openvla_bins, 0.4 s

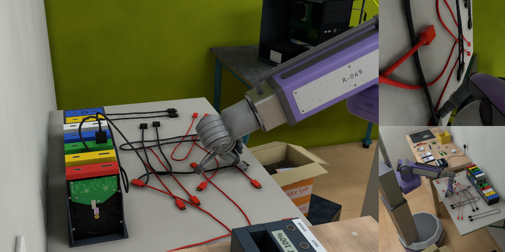R 134 99 1172, 64 57 51, -35 -38 86, 11, tips 14 26 122, 15 69 123, 6 37 86, -9 32 78, -19 32 71. Base. Camera 604, 2 -90 -43

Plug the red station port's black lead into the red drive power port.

128 129 128 128 128 128 0 129 132 128 129 122 127 128 128 128 128 128 128 128 128 128 128 128 128
